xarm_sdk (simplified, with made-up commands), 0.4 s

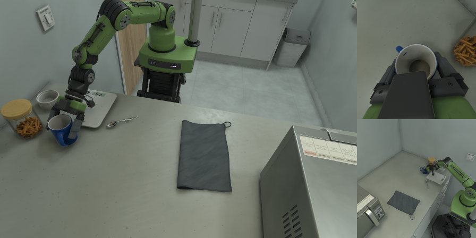R 626 -240 58, 77 -16 -61, -20 -98 0, 92. Camera 1061 243 684, -69 -8 -72, -18 98 6
arm.set_servo_cartesian([625.8, -239.6, 57.8, -179.6, -52.1, -11.9])
arm.set_gripper_position(828)

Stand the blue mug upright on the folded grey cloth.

arm.set_servo_cartesian([624.9, -239.6, 63.1, -179.6, -52.1, -11.9])
arm.set_gripper_position(574)
